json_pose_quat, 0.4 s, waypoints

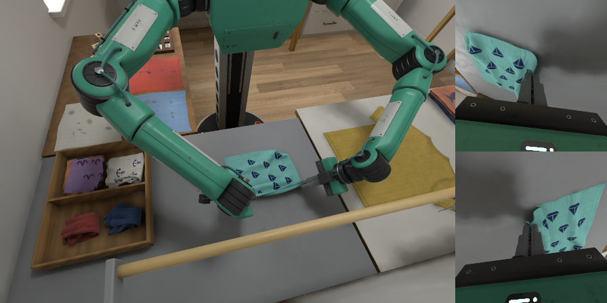R 619 -162 55, -24 25 -94, -97 0 25, 2. L 615 60 53, -22 -51 -83, 97 1 -26, 2. Base. Camera 826 -283 719, -50 15 -85, 24 97 3
{"right": {"position": [0.619, -0.162, 0.055], "rotation": [0.000, -0.684, 0.708, 0.178], "gripper": 0.002}, "left": {"position": [0.615, 0.060, 0.053], "rotation": [0.094, 0.649, 0.703, -0.274], "gripper": 0.002}, "base": [0.000, 0.000, 0.000]}

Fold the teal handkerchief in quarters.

{"right": {"position": [0.658, -0.164, 0.029], "gripper": 0.004}, "left": {"position": [0.654, 0.061, 0.026], "rotation": [0.093, 0.649, 0.703, -0.275]}}
